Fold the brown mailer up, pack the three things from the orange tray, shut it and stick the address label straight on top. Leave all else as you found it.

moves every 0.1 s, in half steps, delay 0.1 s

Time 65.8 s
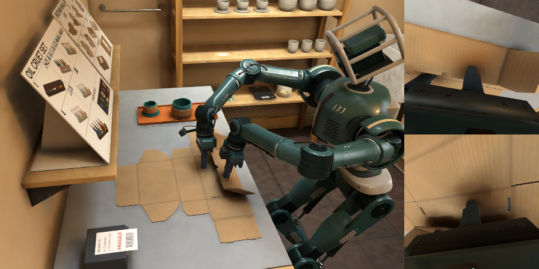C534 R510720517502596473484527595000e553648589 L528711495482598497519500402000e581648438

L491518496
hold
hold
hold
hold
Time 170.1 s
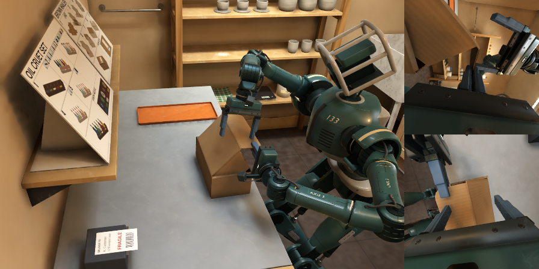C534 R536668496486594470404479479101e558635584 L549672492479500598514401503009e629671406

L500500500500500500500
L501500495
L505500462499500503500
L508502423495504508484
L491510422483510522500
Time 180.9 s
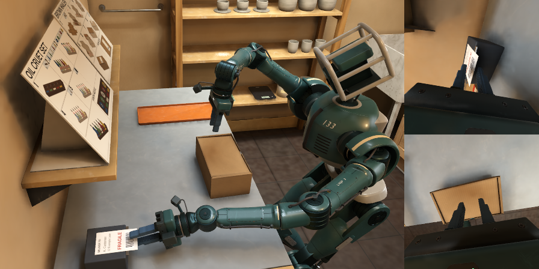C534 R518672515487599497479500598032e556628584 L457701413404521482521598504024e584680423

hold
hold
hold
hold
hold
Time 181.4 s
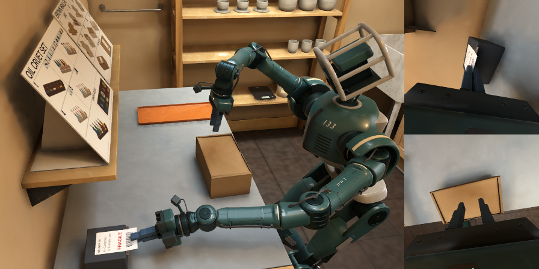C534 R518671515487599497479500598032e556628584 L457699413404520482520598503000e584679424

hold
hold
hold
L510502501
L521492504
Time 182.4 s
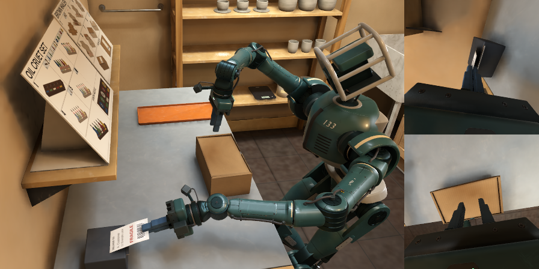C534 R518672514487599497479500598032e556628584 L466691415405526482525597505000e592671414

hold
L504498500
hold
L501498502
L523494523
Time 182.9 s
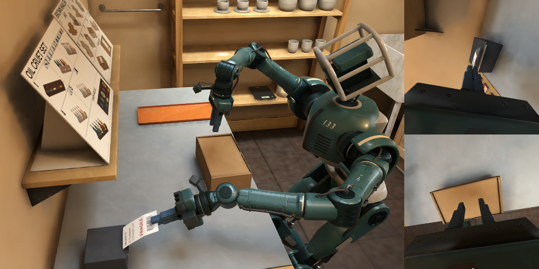C534 R518672514487599497479500598032e556628584 L472685416406531483531595505000e597664412

L555492553500498500500
L578488572
L583488577499498498500
L583488577e532488483
L581488578
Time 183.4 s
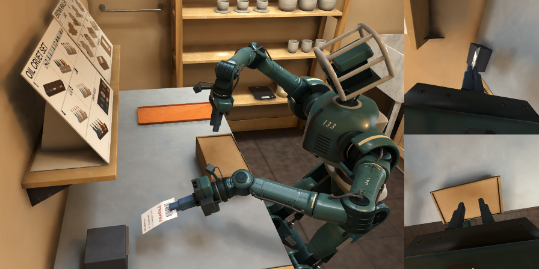C534 R518672514487599497479500598032e556628584 L486683429407531482531595506000e604664406

L581488578501498497500
L583488577
L583488577
L584488578e498482504
L581490578501498497500
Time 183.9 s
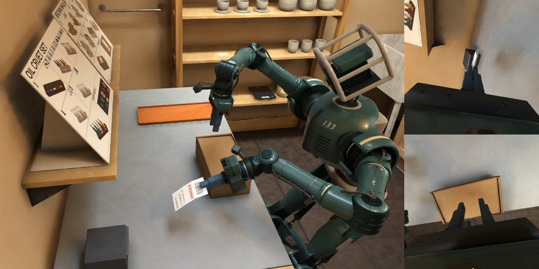C534 R518672515487599497479500598032e556629583 L507680449407533482532595506000e609662404

L578490581
L572492585
L563494591
L552498599500498500500e425468565
L539500605498498501500
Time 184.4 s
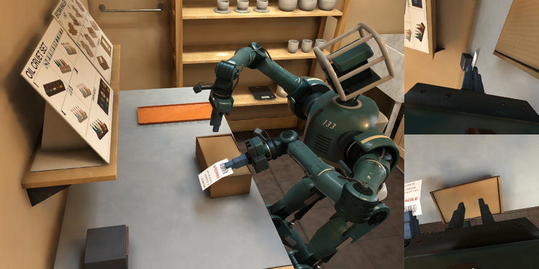C534 R518672514487599497479500598032e556629584 L528678473408534481533594507000e597655414

L524504611e412466603
L513506613499500503500e425450617
L508510612e444432629
L508512612499500503500e462426636
L508522584499500503500e480444612
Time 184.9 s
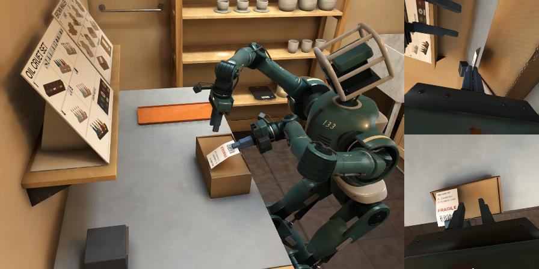C534 R518672514487599497479500598032e556628584 L533679499407532480531595507000e581644438

L509536546499500505500e489470579
L507544517500500507500e494482552
L508544505499502505500e498486543
L508540502499502505500e500486539
L507536500499500505500e499488542
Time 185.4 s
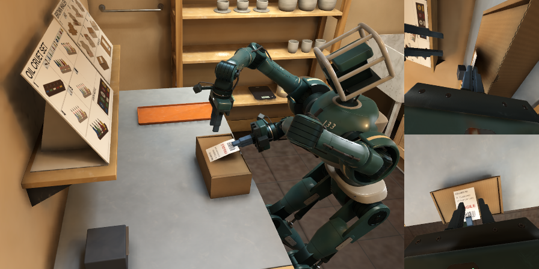C534 R518672514487599497479500598032e556628584 L534688511406527480527596506000e578635459

L505526501e501492532
hold
L502502499500500500500
hold
hold
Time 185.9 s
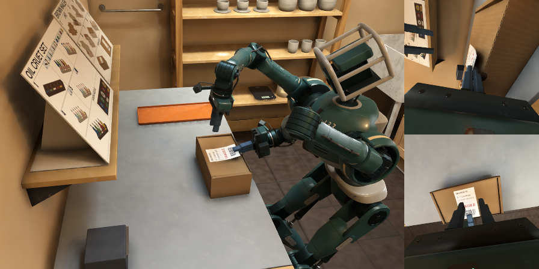C534 R518672515487599497479500598032e556629584 L536693512405524480524597505000e578634465

R499526487
R497564467
R495592461
R497598467
R499578482
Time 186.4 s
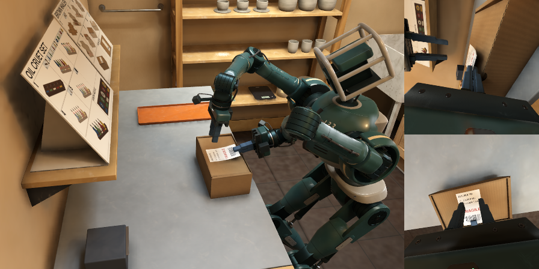C534 R517683509487599497479500598032e554633580 L536693512405525480524597505000e578634465

R500554493
R499534498
R500530500 L500500500500500500512
R500522500 L500498500
L500496500e507486508
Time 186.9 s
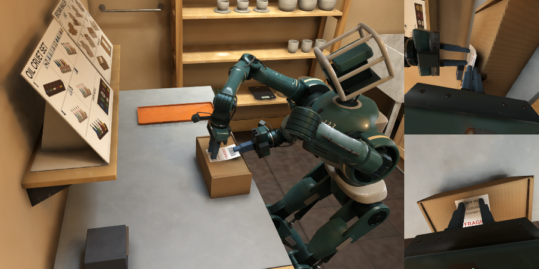C534 R517696507487599497479500598032e551638579 L536693512405524480524597505000e578634465

Le509484511
hold
L515496502
L533488504
R500498500 L534482491501508486500
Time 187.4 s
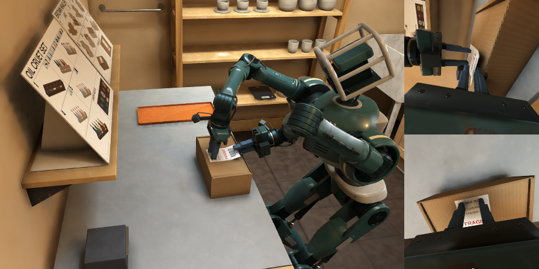C534 R517697507487599497479501598032e551638579 L537692512405524480524597505012e579631466

R501480502 L524480470501520467500
R525472504 L514478450503528454500
R560478511 L514478445503530450540
R558500512 L512478437503530450540
R528514509 L512474426502528452540
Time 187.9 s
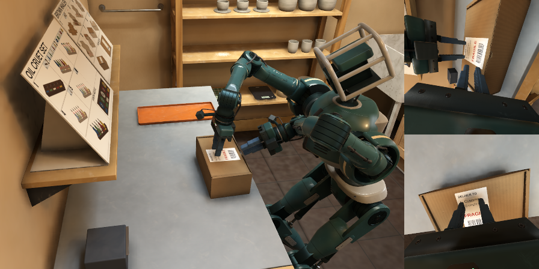C534 R523693508487599497479500598032e552635582 L543687504414551496551586500018e592626439

R505526501 L511474412500524461533
R500530500 L508474407498518469500
R500522500 L507476403496512474500e582540430
Re501498497 L506478401496510477500e571538447
R500498500 L506478401496510477500e559538458
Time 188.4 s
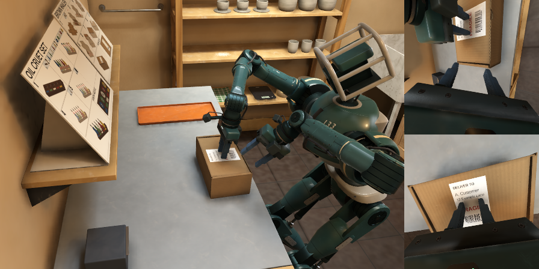C534 R526697509486599497479500598032e552636583 L546680481436576510575565488060e617636410

R500480500 L505478402496510477500e548536467
R524472505 L505482430497506483500e531522482
R560480511 L503492470
R559498514 L501498495
R530514508 L500500500498500501500
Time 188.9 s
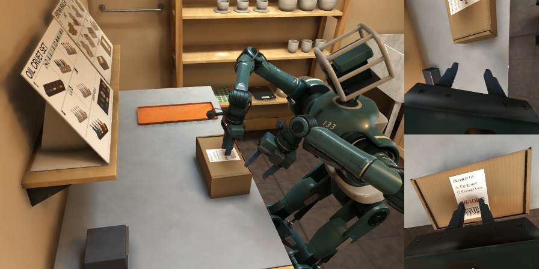C534 R532693510487599497479500598032e554632585 L547676462449585513583553482060e627643403

R504526500
R497530499
R500522500500500500500
hold
L498502501
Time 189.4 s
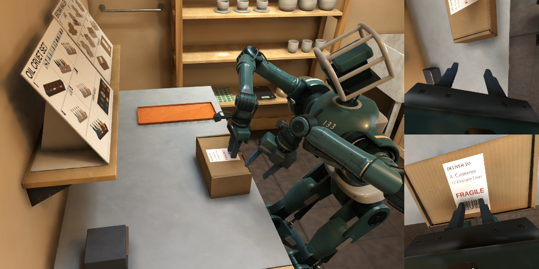C534 R536697511486599497479500598032e553633586 L547676462448585512583553481060e628643403

hold
hold
R499470505500500500540
R493430516499500498540
R482414541493500500540
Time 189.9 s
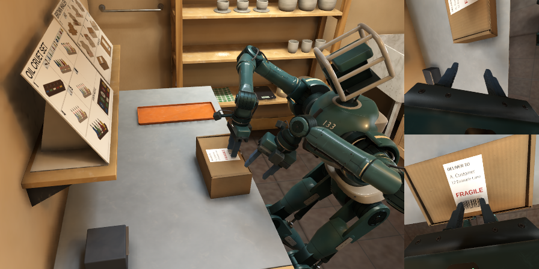C534 R535693511486599497479500598041e554633587 L547676462448585512583553481060e627643403

R473432565489500497534
R466446580486500496500e517498588
R466452583486500496500
R466452583486500496500
R465452586488500495500
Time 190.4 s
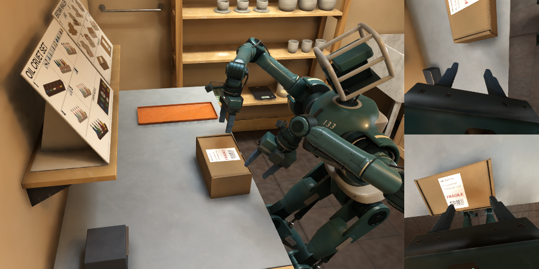C534 R528677529488598486479511597080e558631605 L547676462448585512583553481060e627643403

R466452583489500497500
R467456578489500497500
R480472549492500498500
R492490518
hold
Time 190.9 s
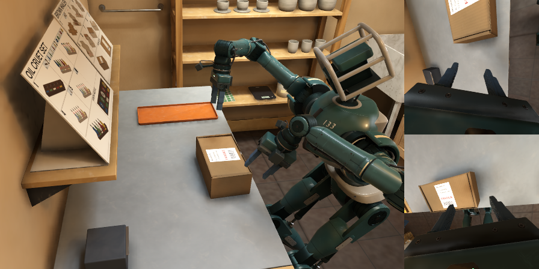C534 R521667547491597476480521596080e563635621 L547676462448585512583553481060e627643403

hold
hold
hold
hold
R500500500
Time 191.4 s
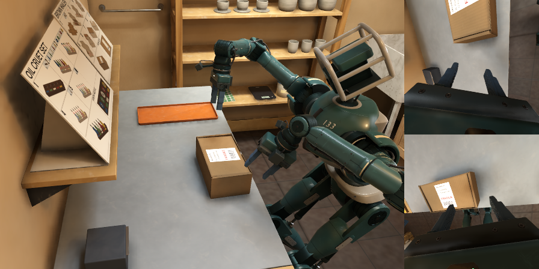C534 R520667547491597477480521596080e563635621 L547676462448585512583553481060e627643403

hold
hold
hold
hold
hold
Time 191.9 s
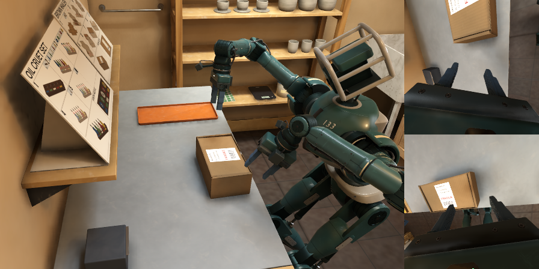C534 R520667547491597477480521596080e563635621 L547676462448585512583553481060e627643403

done
